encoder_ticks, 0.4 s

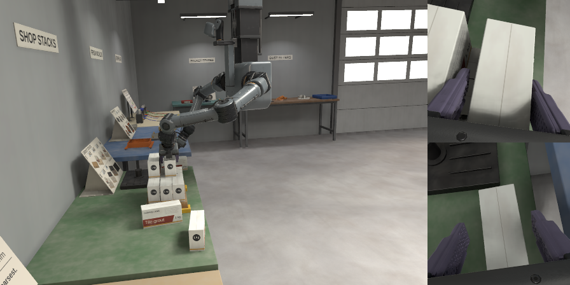R joints 36 75 -89 120 1 -50 -84, 411 -350 125, 62 -9 -78, -15 -99 0, 80. L joints 67 37 -80 75 -65 21 -156, 524 115 210, -14 -64 -76, -98 21 0, 72. Torso joints 507. Base. Camera 875 1823 688, -33 -92 -22, -94 34 -4
2463,2901,1040,3415,2057,1474,1091,80,2814,2466,1133,2901,1310,2288,270,72,507,0,0,2048

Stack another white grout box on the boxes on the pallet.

2457,2893,1035,3407,2077,1471,1080,80,2820,2471,1132,2920,1305,2266,287,65,507,0,0,2048
